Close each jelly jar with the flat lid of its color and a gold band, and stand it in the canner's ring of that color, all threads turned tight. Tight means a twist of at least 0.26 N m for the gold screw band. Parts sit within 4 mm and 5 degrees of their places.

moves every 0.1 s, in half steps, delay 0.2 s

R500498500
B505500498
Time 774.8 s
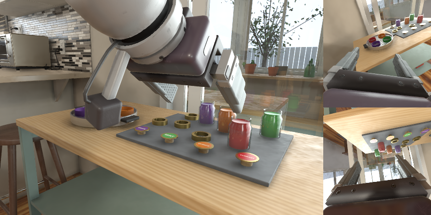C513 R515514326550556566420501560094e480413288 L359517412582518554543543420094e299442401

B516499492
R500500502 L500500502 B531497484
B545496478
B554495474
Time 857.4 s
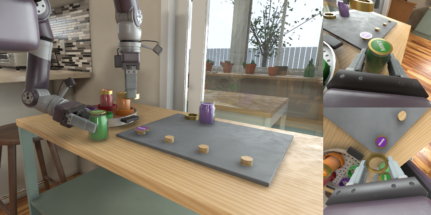C513 R473529418501600501531500405057e462413383 L454550409593531479478500402059e401464422

R420510467500400502500
R438522473500422502500
R458532482500448502500
R480524490500474502500
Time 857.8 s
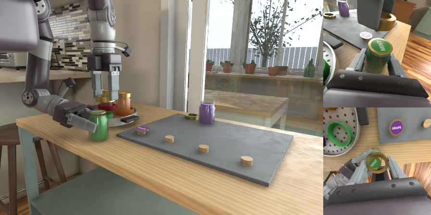C513 R456531412501600500587499451057e451410382 L454550409593531479478500402059e401464422

R494508496
hold
hold
R496504498
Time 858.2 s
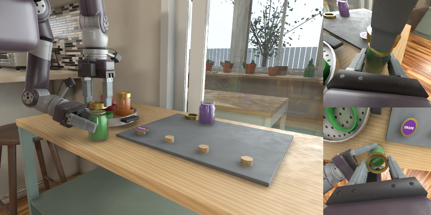C513 R452535410500600500594500467057e448413384 L454550409593531479478500402059e401464422

R494510498
R496520498
R498526498
R500526498
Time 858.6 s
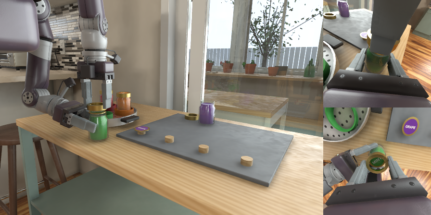C513 R451537410500600500594500466057e448414384 L454550409593531479478500402059e401464422

R500518498500504500500
R500510498500528500500
R500510498500560498500
R500510498500590498500
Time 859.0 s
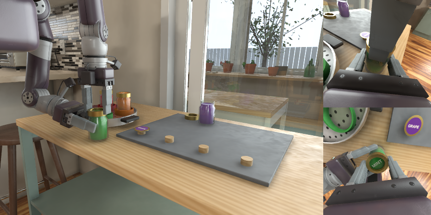C513 R451541410500600500593500463057e448418386 L454550409593531479478500402059e401464422

R500510498500610498500
R498510498500620498500
R498508498500620498500
R498508498500620500500
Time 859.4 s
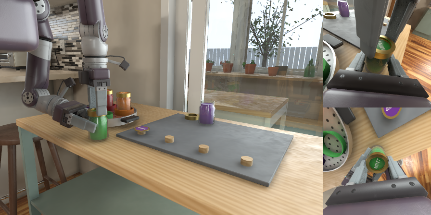C513 R451541410500600500549500413057e448418386 L454550409593531479478500402059e401464423

R498508498500622500500
R498508498500620500500
R498508498500622500500
R498508500500622500500
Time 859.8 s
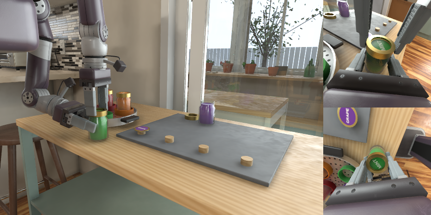C513 R451541410500600500464500407057e448418386 L454550409593531479478500402059e401464422

R498508500500620500500
R498506500500620500500
R500506500500622500500
R500506500500622500500
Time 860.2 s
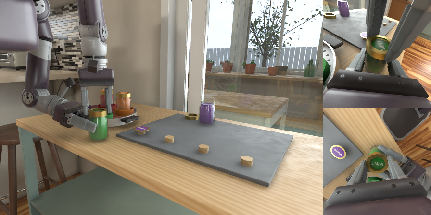C513 R451541410500600500405500469057e448418386 L454550409593531479478500402059e401464422

R500506500500622500500
R500506500500620500500
R500506500500620500500
R500506500500622500500
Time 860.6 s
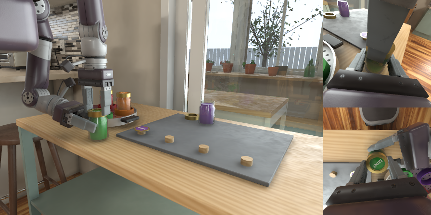C513 R451541410500600500416500554057e448418387 L454550409593531479478499402059e401464422

R500504500500622500500
R500504498500622500500
R500504498500622500500
R500504498500620500500
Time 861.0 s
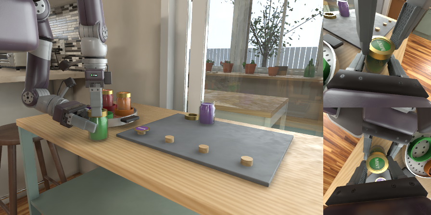C513 R451541410500600500489500599057e448418387 L454550409593531479478499402059e401464422

R500504498500622500500
R500504498500622500500
R500504498500618500500
R500502498500600500500
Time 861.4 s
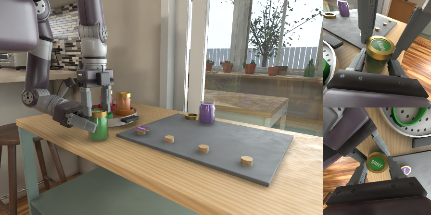C513 R451541410500600501570499571057e448418387 L454550409593531479478500402059e401464422

R500502498500578500500
R500502498500546500500
hold
hold
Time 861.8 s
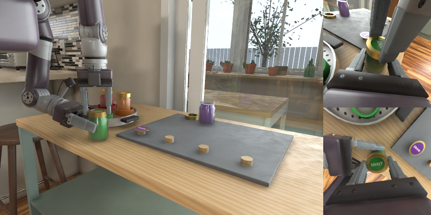C513 R451541410500600500599500511057e448418387 L454550409593531479478500402059e401464422

hold
R500502498500500500511
hold
hold
L500498498
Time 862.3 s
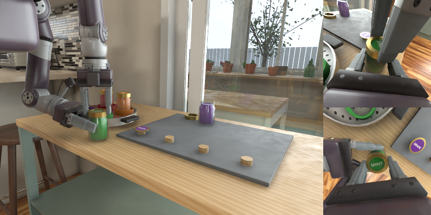C513 R451541410500600500600500510058e448419387 L454550409593531479478500402059e401464422

R498496498500480500500
R498492498500444500500
R500492498500412500500
R500496498500392500500
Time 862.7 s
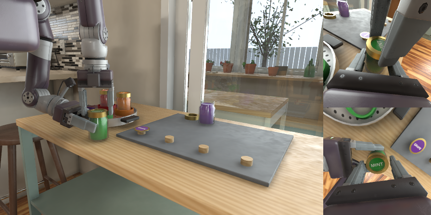C513 R451542410500600500599500515068e448419387 L454550409593531479478500402059e401464422

R500498498500384500500
R498498498500380500500
R498498498500380502500
R500498498498380502500
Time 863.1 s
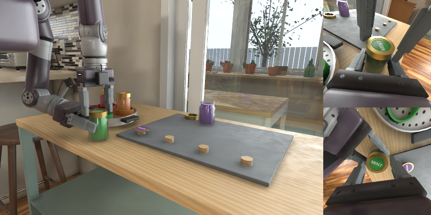C513 R451541410501600500563499578068e448418387 L454550409593531479478500402059e401464422

R500500498500380500500
R500500498500380500500
R500498498500380500500
R500498498500380500500
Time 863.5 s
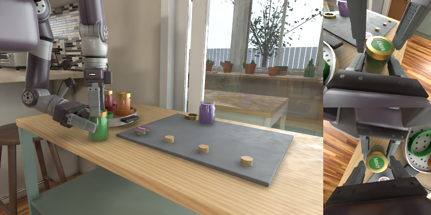C513 R451541410500600500479500598068e448418387 L454550409593531479478500402059e401464422

R498500498500386500500
R498502498500398500500
R500502500500426500460
R500500498500464500460
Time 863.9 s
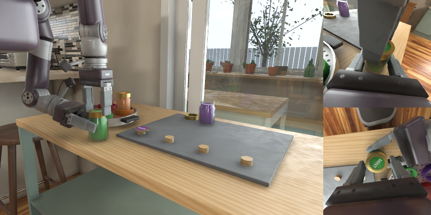C513 R451541410500600500411500547068e448418387 L454550409593531479478500402059e401464422

R498498498500490500460
R498498498500500500490
R498498498500502500490
R500498498500502500490
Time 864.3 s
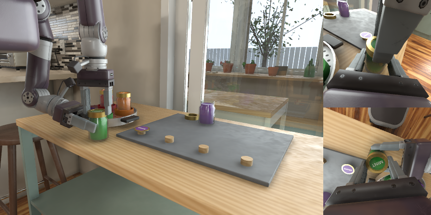C513 R451541410501600500401501514057e448418388 L454550409593531479478500402059e401464422

R500500498500514500500
R500502498500536500500
R498502498500566500500
R498502498500596500500
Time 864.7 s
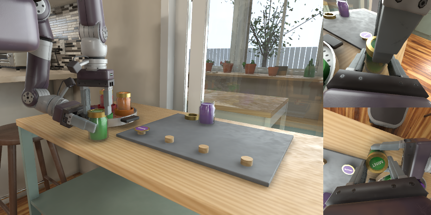C513 R451541410500600500402500518057e448418388 L454550409593531479478500402059e401464422

R498502498500614500500
R498502498500620500500
R498502498500620500500
R498500498500620500500
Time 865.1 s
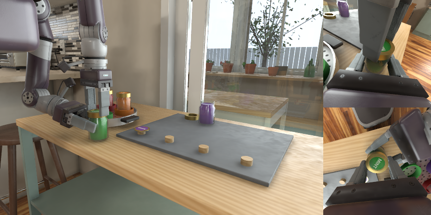C513 R451542410500600500440500580057e448418388 L454550409593531479478500402059e401464422

R498500498500620500500
R498500500500622500500
R498500500500622500500
R498500500500620500500
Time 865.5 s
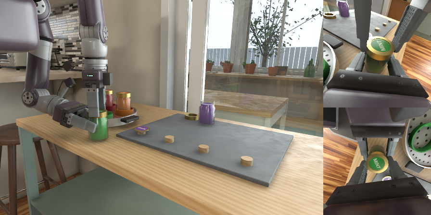C513 R451542410500600500513500599057e448418388 L454550409593531479478499402059e401464422

R498500500500608500500
R500500500500586498500
R500500498500560498500
R500498498500530500500
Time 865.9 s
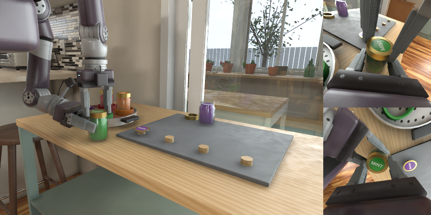C513 R451542410500600500582500558058e448419388 L454550409592531476475500403059e401464423

R500498496500512500500
hold
hold
hold
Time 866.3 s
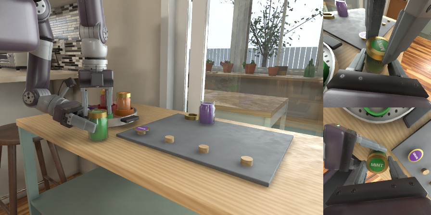C513 R451542410500600500594500535058e448419388 L454550409592531477476500403059e401464423

R500498498500504500510
hold
hold
hold
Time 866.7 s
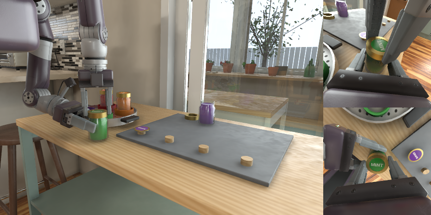C513 R451542410500600500594500535057e448419388 L454550409592531477476500403059e401464423

R500494498
R500484498
R508464502506502504500
R524438506516504508500
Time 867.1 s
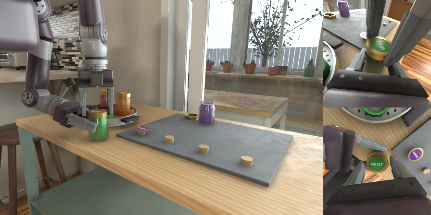C513 R451541410500600500594500533067e448418388 L454550409593531479478500402059e401464422

R544434510528508512500
R564452511538510516500
R576474515546512518503 L500496498
R574504515546512514500 L500490498
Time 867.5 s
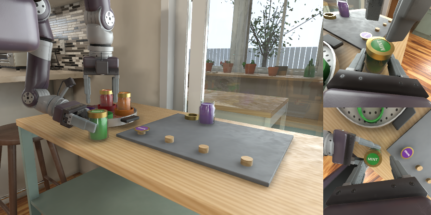C513 R456531411495599511595501530067e453410378 L454550409593531479478500402059e401464422

R566528513544512512500 L500484498
R564542513544512510500 L498472500
R570554515546514506500 L500446502
R562554511540514500500 L500434500
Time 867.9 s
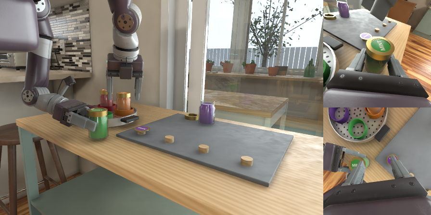C513 R474531416486587548597504522070e463425357 L454548409593531479478500402059e401461422

R538536502526510498500 L500444498
R514516496512504498500 L498464496
L498482498
hold
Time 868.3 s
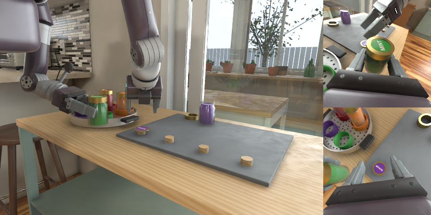C513 R486540418489573568599500515070e471435358 L455538409593532479478500402059e401451422

hold
hold
hold
hold
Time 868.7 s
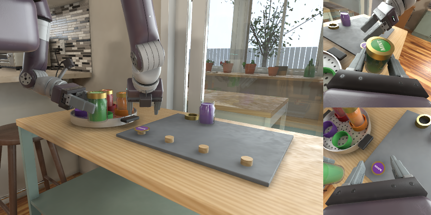C513 R486540418490572569599500515070e472436357 L454536409593531479478500402059e401449422

R496506500e508504510 L496494508500496498500
R496516500e512512514 L492490524500490498500
R494532500e516526518 L489488558500478500500
R494546500 L483486592500466500500
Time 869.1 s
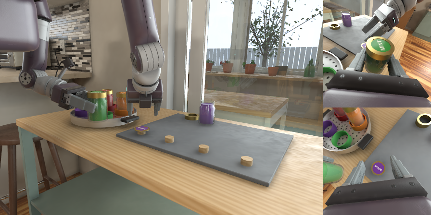C513 R486542418490572569599500515070e472436358 L454535410593531481480500402059e401449422

R494544500e514538520 L477488616500458500500e476490536
R494532500e514528518 L473492622502454500500e486496542
R496518498e508514512 L475498604502458500500e494500538
R498506498500500500477e506506506 L481500578500468500500e498502528
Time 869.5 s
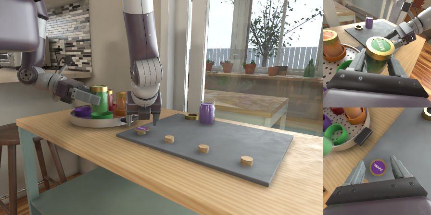C513 R485550418490572569599500515070e475443362 L450533431595531505505500400059e396447428

Re506500506 L488498544500482500500e502502518
L494496516500492500500
R500498498
L500498498
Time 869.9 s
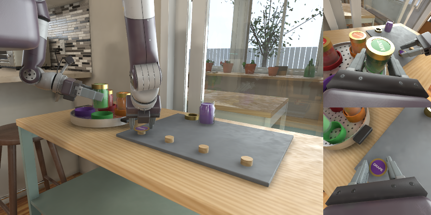C513 R485552418490572569599500515050e477444364 L447533445592531523524500403059e394447434

hold
R500496500
R508490502500502500500
R522478506500504500500
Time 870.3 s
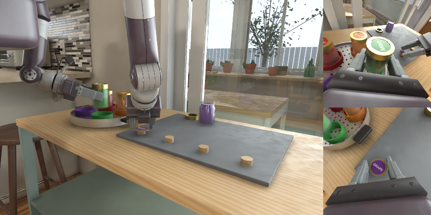C513 R485552418490572569599500515050e477444364 L447533446592531524525500403059e395447434

R552450514500506500500
R582422521500510500500
R606408529500512500500
R618412533500514500500
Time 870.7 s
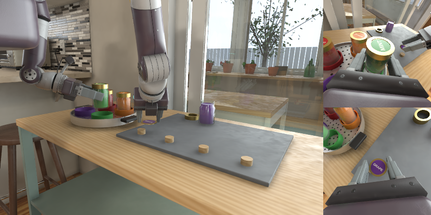C513 R493545421492572569599500511050e479440363 L447533446592531524525500403059e395447434

R622438535500514500500
R622466533500516498500
R618486533500516498500
R614494531502514498500
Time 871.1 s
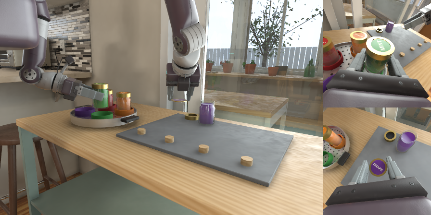C513 R518529427499572569600500501050e488430363 L447533445592531524525500403059e395447434

R592498525502512498500
R566498515502510498500
R534496508
R510496504
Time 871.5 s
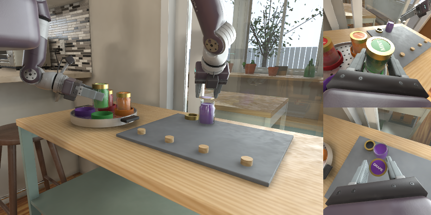C513 R540529433505572569600500492050e498435366 L448533446592531524525500403059e395447434

hold
hold
hold
hold
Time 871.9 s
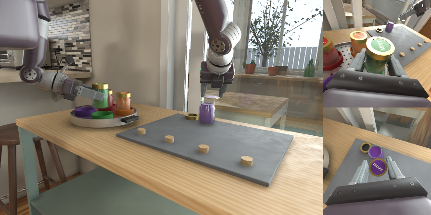C513 R543528434507572569600500491050e499437366 L447533445592531524525500403059e395447434

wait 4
R496498506 L498502502
R496502518 L498508504
R496506540 L498516502
R499510558 L498524500
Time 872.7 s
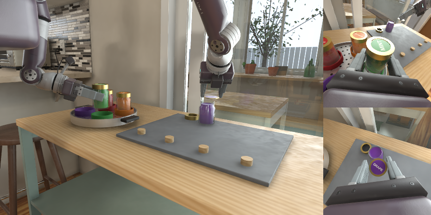C513 R543528435507572569600500491050e499437366 L447534446592531524525500403059e395447434

R499510560 L498530500
R498510550 L498532500
R498512530 L498530498
R498514512 L498526496
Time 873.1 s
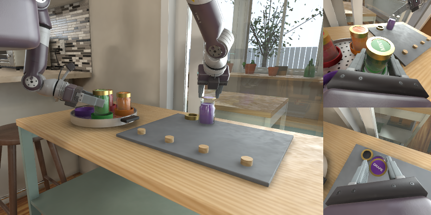C513 R543531447506572569600500491050e499443372 L448540446592531524525500403059e395453435

R498510502 L498516496
R498504498500500500526 L498506498500500500517
hold
hold
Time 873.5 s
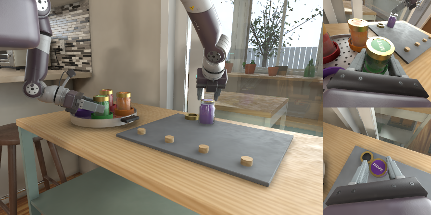C513 R543534449507572569600500491050e499448375 L448544446592531524525500403061e395459435

hold
hold
hold
R498498498
R498506498
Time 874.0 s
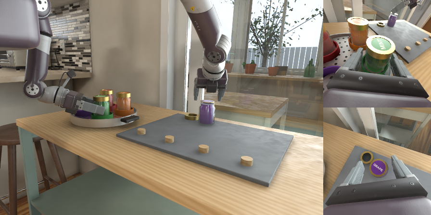C513 R543534449506572569600500491076e499448375 L448545446592531523525500403076e395459435

R498518498 L496498500
R498540498 L490496498
R498556498 L482490494
R498554496 L464482488
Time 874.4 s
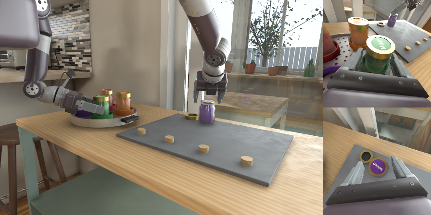C513 R543537449506572569600500491076e499450375 L447545446592531524525500403076e395459435

R498540496 L446474480500502502500
R498518498 L442472467498510508500
R498504498500502500460 L444476451496520518503
R498498498500502500460 L447486432496532532500
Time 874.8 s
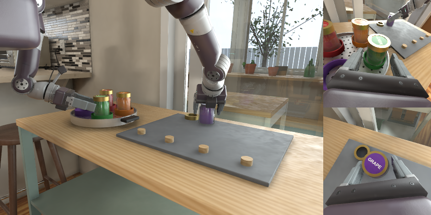C513 R543548449506572569600500491076e499460375 L439541443592533522524500403076e389456437

R498498498500500500460 L451496418496542544500
R498498498500500500490 L453504414498546548500
R498498498500500498490 L453506418500546546500
R498498498500500498490 L463504438502534534500
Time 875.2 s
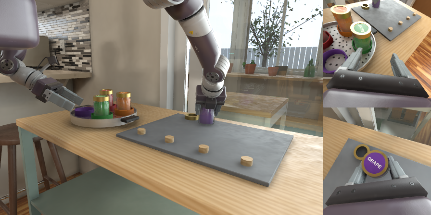C513 R543548449506572569600500490059e499461375 L426540426580560497496501400079e383438438

R498496498500500500500 L476502462502522522500
R498486498 L488502482500512512500
R498472498
R500450500
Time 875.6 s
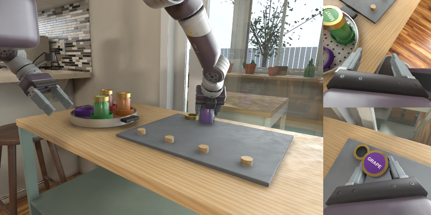C513 R543548449507572569600500490059e499460375 L421541418567573485478500402079e385431435

R498436498
R498452498
R498476498 L498498498
R498492500
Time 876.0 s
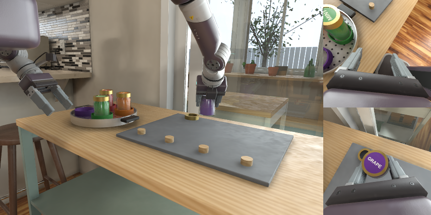C513 R543538449507572569600500490059e499453375 L421541417566573485478500402079e386430435

hold
hold
hold
hold
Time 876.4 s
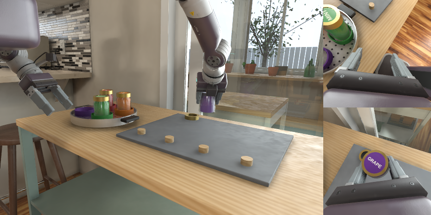C513 R543537449507572569600500491059e499450375 L421541417566573485478500402079e386430435

hold
R488496494500498500500
R474496488500494500500
R444496477500486500500
R414496465500480500500
R392496457500476500500
